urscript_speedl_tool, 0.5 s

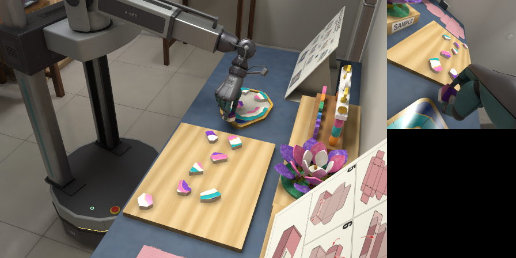R 132 813 1122, -1 100 -2, -57 -2 -82, 17, tips 15 21 122, 15 75 123, 7 32 70, -8 29 65, -17 31 57. Base. Camera 1682, 0 62 79, 100 0 0

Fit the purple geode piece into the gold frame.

speedl(in_tool([0.010, -0.232, 0.027, -0.01, 0.00, 0.48]), a=5)
rq_move(249)
set_thumb([0.000, 0.000, 0.000])
set_index([0.000, 0.000, 0.000])
set_middle([0.000, 0.000, 0.000])
set_ring([0.000, 0.000, 0.000])
set_little([0.000, 0.000, 0.000])
set_base([0.000, 0.000, 0.000])
